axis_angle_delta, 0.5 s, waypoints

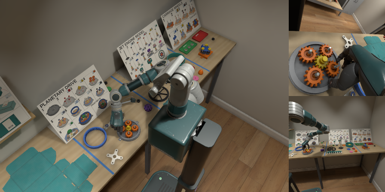R 401 -31 36, -2 -1 -100, -60 80 1, 33, tips 15 14 124, 15 80 125, 6 44 73, -10 41 63, -22 40 57. Base. Camera -150 525 1351, 34 -51 -79, -83 -56 0

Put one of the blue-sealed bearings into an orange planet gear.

position: 0.0 0.0 4.7; rotation: 0.15 -0.99 -0.03 1.0; gripper: 3.3; thumb: 0.0 0.0 0.0; index: 0.0 0.0 0.0; middle: 0.0 0.0 0.1; ring: 0.0 0.0 0.2; little: 0.0 -0.1 0.3
base: 0.0 0.0 0.0
